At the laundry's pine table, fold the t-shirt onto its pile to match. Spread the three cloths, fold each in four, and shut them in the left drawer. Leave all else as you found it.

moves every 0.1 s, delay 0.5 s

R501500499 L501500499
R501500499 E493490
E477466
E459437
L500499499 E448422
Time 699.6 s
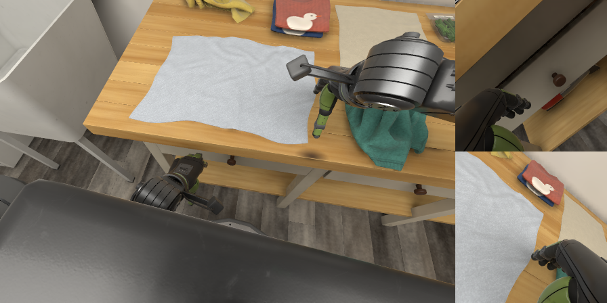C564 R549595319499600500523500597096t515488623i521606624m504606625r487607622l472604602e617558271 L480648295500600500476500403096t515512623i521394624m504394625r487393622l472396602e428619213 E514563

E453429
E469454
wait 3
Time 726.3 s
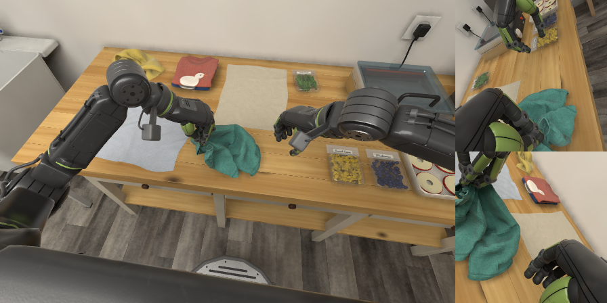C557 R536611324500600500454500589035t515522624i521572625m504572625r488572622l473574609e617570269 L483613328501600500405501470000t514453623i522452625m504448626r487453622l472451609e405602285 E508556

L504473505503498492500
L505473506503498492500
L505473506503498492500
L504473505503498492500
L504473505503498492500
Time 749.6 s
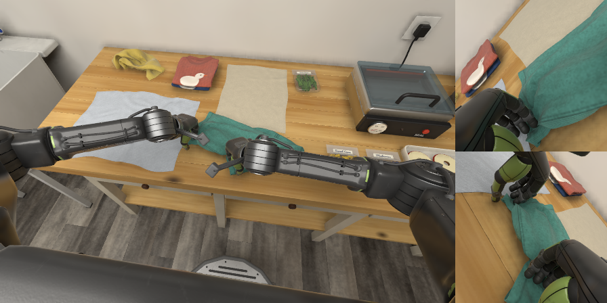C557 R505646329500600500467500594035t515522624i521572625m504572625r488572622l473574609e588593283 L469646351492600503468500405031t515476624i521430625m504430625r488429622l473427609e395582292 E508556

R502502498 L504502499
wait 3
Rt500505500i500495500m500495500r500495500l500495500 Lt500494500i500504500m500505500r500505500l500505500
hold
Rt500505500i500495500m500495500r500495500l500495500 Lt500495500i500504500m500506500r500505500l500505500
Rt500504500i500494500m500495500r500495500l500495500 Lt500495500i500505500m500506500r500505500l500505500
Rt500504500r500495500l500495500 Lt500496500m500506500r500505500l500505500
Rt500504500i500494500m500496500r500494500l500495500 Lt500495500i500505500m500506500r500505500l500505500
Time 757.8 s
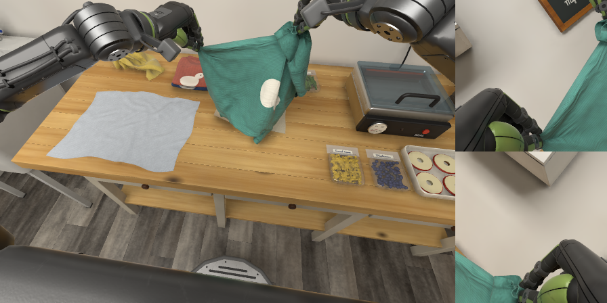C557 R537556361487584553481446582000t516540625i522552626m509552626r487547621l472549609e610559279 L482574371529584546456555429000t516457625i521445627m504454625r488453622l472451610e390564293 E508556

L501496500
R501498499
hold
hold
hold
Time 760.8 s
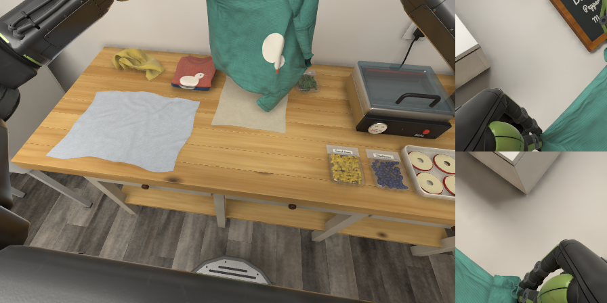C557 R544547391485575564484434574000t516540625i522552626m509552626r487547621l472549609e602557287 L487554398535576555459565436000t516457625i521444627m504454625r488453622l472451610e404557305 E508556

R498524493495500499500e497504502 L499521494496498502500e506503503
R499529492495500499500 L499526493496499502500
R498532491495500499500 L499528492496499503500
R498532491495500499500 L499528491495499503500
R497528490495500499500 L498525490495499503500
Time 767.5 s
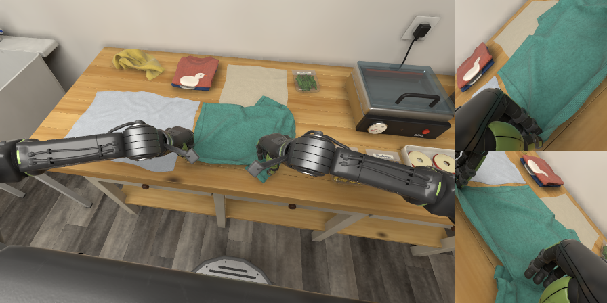C557 R527632323500600500468499595035t515522624i521572625m504572625r487573621l473574609e607587272 L469640334500600500465500406000t516456625i521444627m504454625r488453622l472451610e387579285 E508556

R536488491500489500500
R541490491500489500500
R544492491500490500500
R542495491499491500500
R537497491499492500500
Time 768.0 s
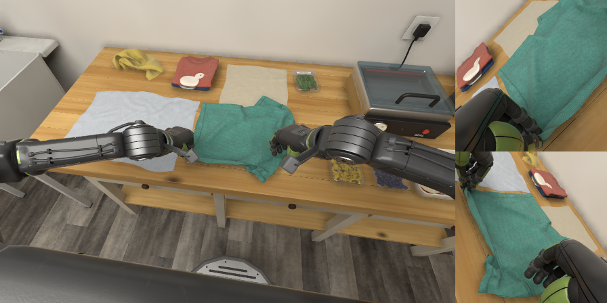C557 R537622321500600500453500588035t515522624i521572625m504572625r487573621l473574609e618577264 L469640334500600500465500406000t516456625i521444627m504454625r488453622l472451610e387579284 E508556

R528498494500494500500
R519500495500496500500
R509501497
hold
hold
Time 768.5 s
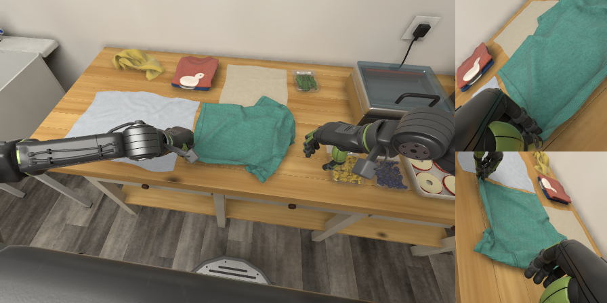C557 R558617317500600500437500578035t515522624i521572625m504572625r487573621l473574609e630566245 L469640334500600500465500406000t516456625i521444627m504454625r488453622l472451610e387579285 E508556

hold
R500500498
R498500498t500504500i500498500m500499500r500497500l500497500
R493501499t501516496i500492498m500496499e497502513
R486503500501500499500t500506499i500497500m500498500
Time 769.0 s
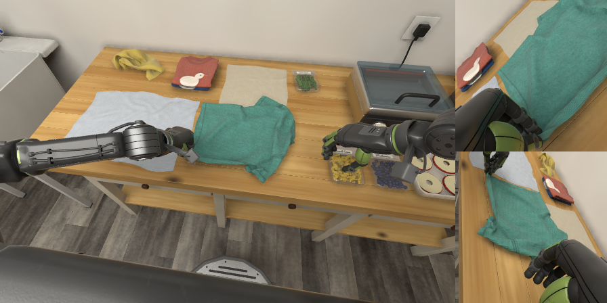C557 R567616315499600500433500574035t515522624i521572625m504572625r487573621l473574609e632563237 L469640334500600500465500406000t516456625i521444627m504454625r488453622l472451610e387579285 E508556

R480504501t501516496i500492498m501495499
R475507501501500499500t499492502i500503501m500500501
R471509501501500498500
R470511501502500498500
R470512501t500496501
R471514501501500499500
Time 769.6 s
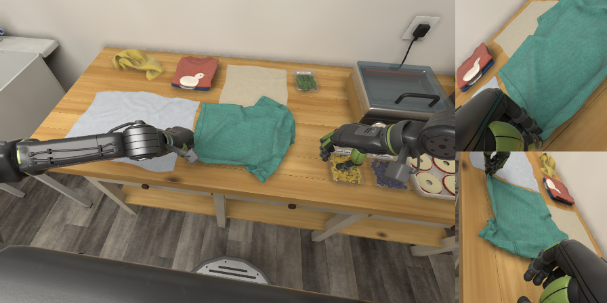C557 R564617315500600500433500574021t516532622i521566624m504569624r487570621l473572609e631563240 L469640334500600500465500406000t516456625i521444627m504454625r488453622l472451610e387579285 E508556

R472514501502500498500
R474515501
R474515501502500499500
R473517501502500498500e480516524
R472519502
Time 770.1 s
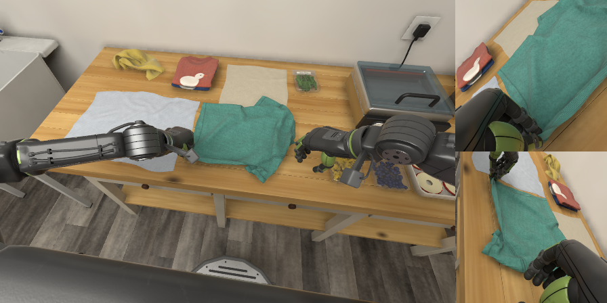C557 R550622317502600502433500574030t515525624i521569625m504569625r487570621l473572609e627570251 L469641334500600500465500406000t516456625i521444627m504454625r488453622l472451610e387579285 E508556

R475521501501500499500
R481523500502500499500
R488524499
R495523499501500499500
R499519499
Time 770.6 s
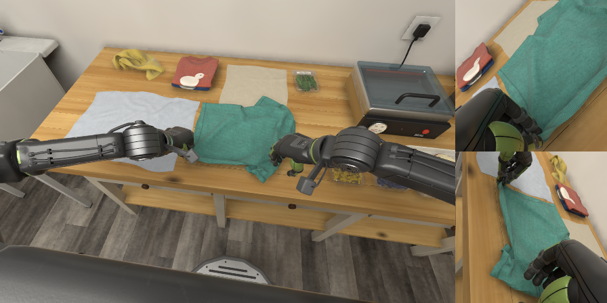C557 R535630318505600505433500574030t515524624i521569625m504569625r487570621l473572609e618579263 L469641334500600500465500406000t516456625i521444627m504454625r488453622l472451610e387579285 E508556

R501515499
R501509498
R500504498
hold
hold
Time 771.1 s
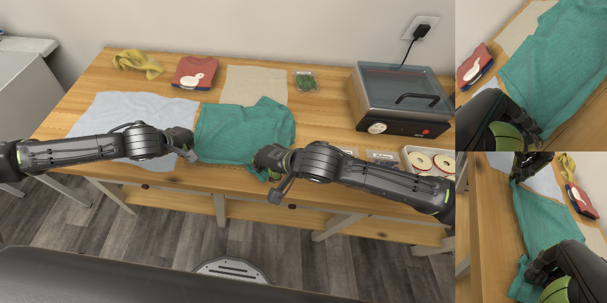C557 R527642319507599507433500574030t515524624i521569625m504569625r487570621l473572609e610588267 L469641334500600500465500406000t516456625i521444627m504454625r488453622l472451610e387579285 E508556

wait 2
Rt500502500m500499500l500499500
Rt500506500i500496501m500495500r500496500l500495500
Ri500496500
Rt500505500i500495500m500495500r500496500l500495500
Rt500504500i500494500m500495500r500496500l500495500
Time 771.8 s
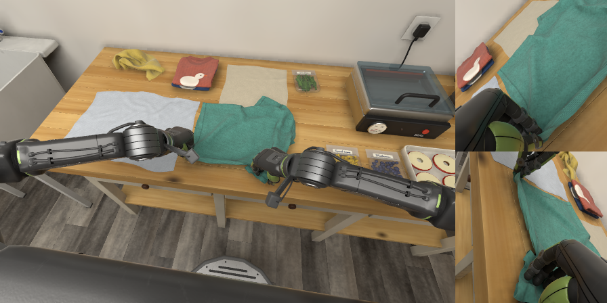C557 R527646319507599508432499574030t515524624i521569625m504569625r487570621l473572609e610590266 L469641334500600500465500406000t516456625i521444627m504454625r488453622l472451610e387579285 E508556

Rt500504500m500495500r500496500l500495500
Rt500504500i500494500m500494500r500496500l500495500
Rt500505500i501494500m500494500r500496500l500495500
Rt500505500i501494500m500494500r500496500l500495500
Rt500505500i500493500m500494500r500496500l500494500
Rt500505500i500493500m500494500r500496500l500494500
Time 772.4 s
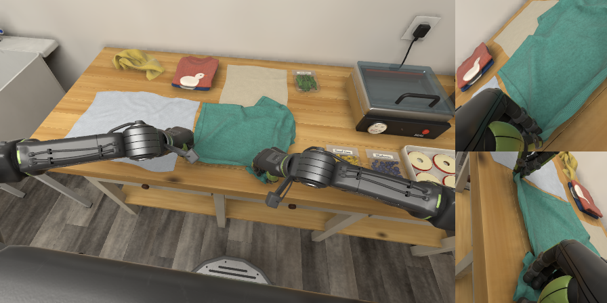C557 R527646319507599508432499574017t515531624i521564626m504563626r487565621l473565609e610590266 L469641334500600500465500406000t516456625i521444627m504454625r488453622l472451610e387579285 E508556

Rt500505500i500492499m500493500r500496500l500494500
Rt500507499i500492498m500494499r500496500l500495500
Rt500507499i500495499m501497499r500494500
Rt502523491i498487495m501493496r500493500
Rt505538481i497479490m502488493
